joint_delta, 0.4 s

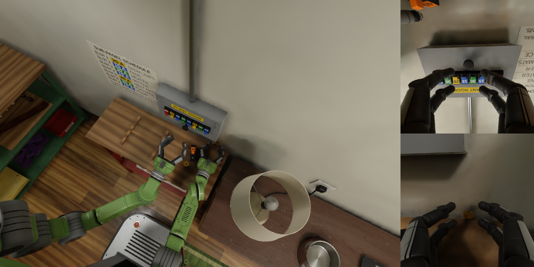R joints -5 -14 41 49 1 1 89, 683 -147 893, 97 8 -22, 8 -100 0, 40, tips 18 -28 146, 18 28 147, -18 28 147, -18 -28 146. L joints -38 -13 15 92 -84 -42 9, 578 1 1036, 99 -2 12, 1 100 6, 46, tips 18 31 146, 18 -31 146, -18 -31 146, -18 31 147. Torso joints 759. Base. Camera 296 -211 1972, 36 14 -92, 45 -89 4

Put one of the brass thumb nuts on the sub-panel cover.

R502527461482455578508499t500500500i500500500m500500500r500500500 L500500500500499500501499t500500500i500499500m500500500r500500500
